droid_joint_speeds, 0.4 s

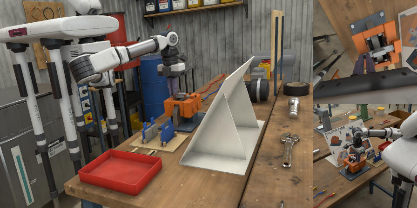R joints 63 103 -71 122 -69 98 -21, 620 3 136, 0 0 -100, 99 -11 0, 9. Torso joints 579. Base. Camera 1107 -962 400, -49 82 -28, 87 48 -11

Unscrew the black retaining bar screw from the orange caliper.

[0.00, 0.00, 0.00, 0.00, -0.01, 0.00, -2.24, 1.00, 0.002, 0.000, 0.000, 0.000]
